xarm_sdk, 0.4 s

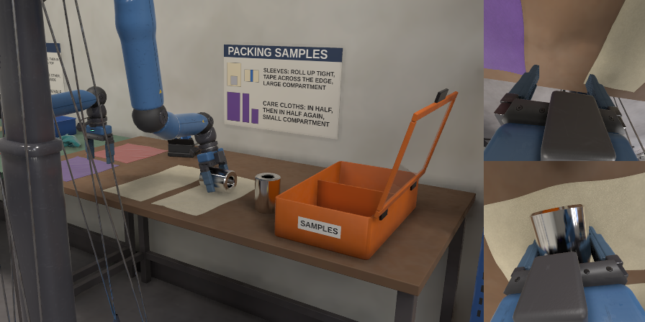R 434 -224 24, 0 -31 -95, -100 1 0, 84. L 281 199 93, 0 0 -100, 0 -100 0, 94. Base. Camera -868 -1178 560, 80 53 -27, 55 -83 0
right.set_servo_cartesian([434.1, -223.7, 24.5, -179.9, -18.0, -90.4])
right.set_gripper_position(762)
left.set_servo_cartesian([280.5, 198.9, 92.5, -180.0, 0.1, 0.0])
left.set_gripper_position(850)
base.move(0.0, 0.0, 0.0)

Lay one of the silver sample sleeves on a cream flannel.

right.set_servo_cartesian([433.6, -222.9, 26.2, -179.9, -18.1, -90.4])
right.set_gripper_position(671)
left.set_servo_cartesian([279.7, 199.2, 92.7, -180.0, 0.0, 0.0])
base.move(-0.1, 0.1, 0.0)
